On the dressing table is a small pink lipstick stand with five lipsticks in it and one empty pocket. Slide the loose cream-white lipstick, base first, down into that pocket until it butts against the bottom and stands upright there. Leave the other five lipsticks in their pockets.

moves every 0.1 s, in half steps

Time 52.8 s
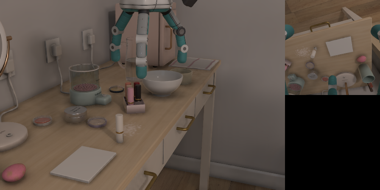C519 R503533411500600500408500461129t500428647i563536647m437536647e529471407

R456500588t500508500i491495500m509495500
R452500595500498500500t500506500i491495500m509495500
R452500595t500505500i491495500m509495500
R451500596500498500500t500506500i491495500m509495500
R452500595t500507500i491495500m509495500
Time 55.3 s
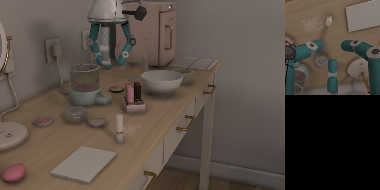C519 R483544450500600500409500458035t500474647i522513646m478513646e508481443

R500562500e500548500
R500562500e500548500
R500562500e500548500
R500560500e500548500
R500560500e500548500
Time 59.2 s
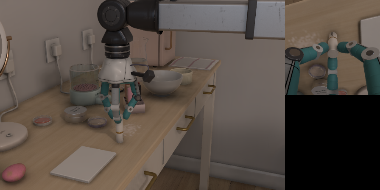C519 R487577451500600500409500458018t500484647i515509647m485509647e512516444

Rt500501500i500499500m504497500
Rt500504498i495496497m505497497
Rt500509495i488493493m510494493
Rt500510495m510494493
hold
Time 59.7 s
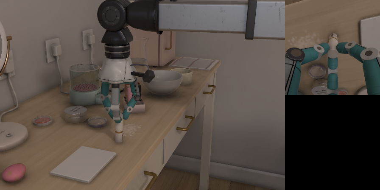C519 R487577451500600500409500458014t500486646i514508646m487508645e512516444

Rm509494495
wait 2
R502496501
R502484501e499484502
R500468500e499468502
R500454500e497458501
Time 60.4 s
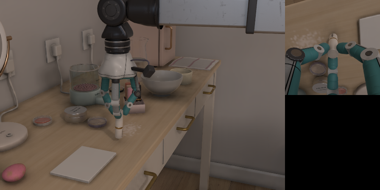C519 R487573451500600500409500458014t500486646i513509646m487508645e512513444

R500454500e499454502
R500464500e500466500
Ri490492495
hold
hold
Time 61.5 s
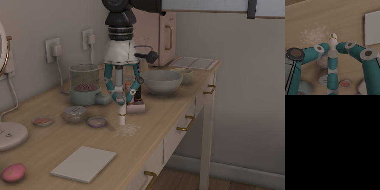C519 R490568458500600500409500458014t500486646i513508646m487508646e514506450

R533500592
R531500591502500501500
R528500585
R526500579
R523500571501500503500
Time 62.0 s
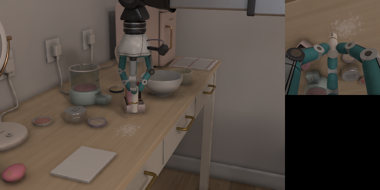C519 R497568480499600500409500458014t500486646i513508646m487507646e521506469

R520500565i490492494m509494495
R517500559
R513500557502500501500
R510500549
R509500543502500501500
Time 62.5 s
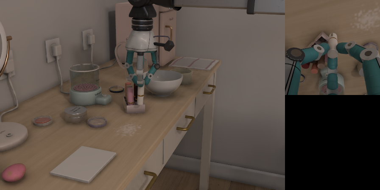C519 R502568495498600501409498458014t500486646i513508646m487508646e525506481

R505500537
R502500530502500501500
R500500525
R497500519502500501500
R496500512
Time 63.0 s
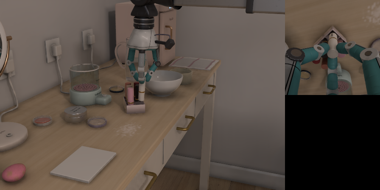C519 R502568502497600502409498458014t500486646i513508646m487508646e525506487

R497500505
hold
hold
hold
R498500499503500504500
R496498498503500506500i491491494
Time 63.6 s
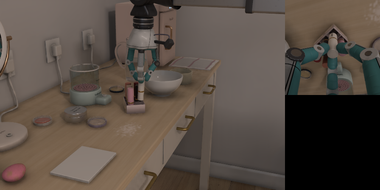C519 R501568503496600503409498458014t500486646i513508646m487508646e525506488

hold
hold
hold
R500504500
R500516500e501518498
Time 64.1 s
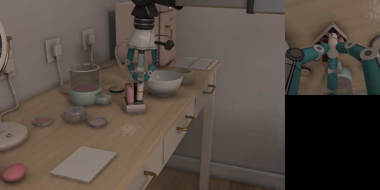C519 R501568503494600504409496458014t500485647i514507646m487507646e526506487

R500532500e501534498
R500542500e501542498
R500538500e501538498
R500522500e501522498
hold
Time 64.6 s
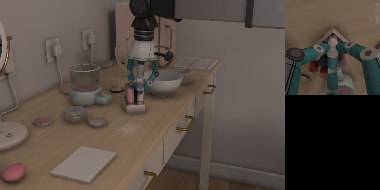C519 R501576503494600504409496458014t500485647i514507646m487507646e526514487

hold
Rt500510495i490493494m508493496
hold
hold
R502502501
R502506501
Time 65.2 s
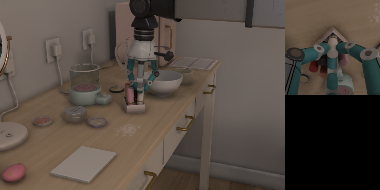C519 R501576503494600504409496458014t500485646i513508646m487507646e526514487

R500508500
R500508500
R500500500
hold
hold
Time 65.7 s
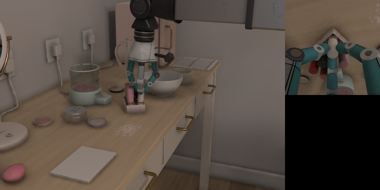C519 R501577503494600504409496458014t500486646i513508646m487507646e526515487

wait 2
Ri492492495m508494495
Rt500505498i496496498m504497498
Rt500499500i499500500m500500501
Ri500501500m499500500
Ri501500500m499500500
Rt500500499i501500499m499500499
Rt500499500i501500500m499501500
Rt500497500i502501500m498501500
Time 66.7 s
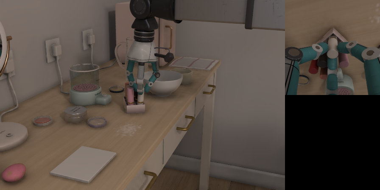C519 R501577503494600504409496458019t500483646i515509646m485508646e526515487

Ri502501500
hold
Rt500499500
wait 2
R500498500
R500490500i499499500e500490500
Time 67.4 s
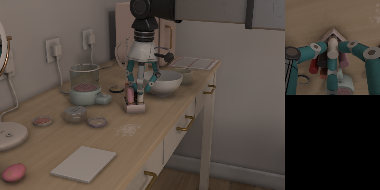C519 R501576503494600504409496458023t500481646i517510646m483509647e526515487

R500476500e500476500
R500460500i500500501m500501500e500462500
R500446500e501454498
R500436500e503450499
R500436500e503452499
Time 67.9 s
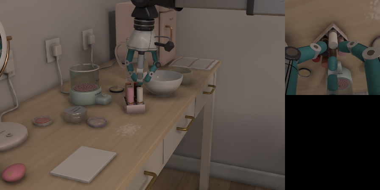C519 R501567503494600504409496458023t500481646i517510647m483510647e526506487

R500438500e503452499
R500440500e500452500
R502440501e500452500
R502438501e500452500
R500444500e500452500
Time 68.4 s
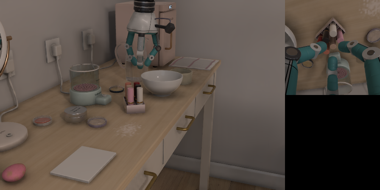C519 R501555503494600504409496458023t500481646i517510647m483510647e526493487

R500454500e497456501
hold
hold
R500502500
hold
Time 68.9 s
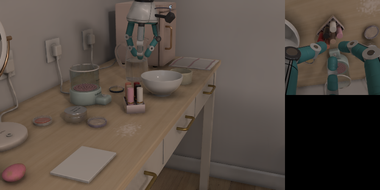C519 R501549503494600504409496458023t500481646i517510647m483510647e526488487

hold
hold
hold
hold
hold
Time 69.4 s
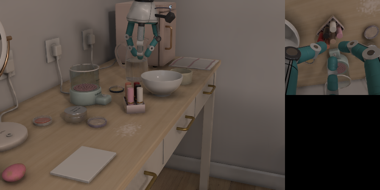C519 R501549503494600504409496458023t500481646i517510647m483510647e526488487

hold
hold
hold
hold
hold
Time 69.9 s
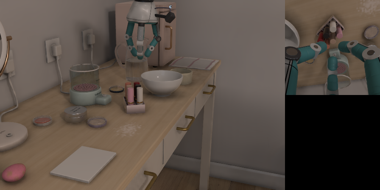C519 R501549503494600504409496458023t500481646i517510647m483510647e526488487

done
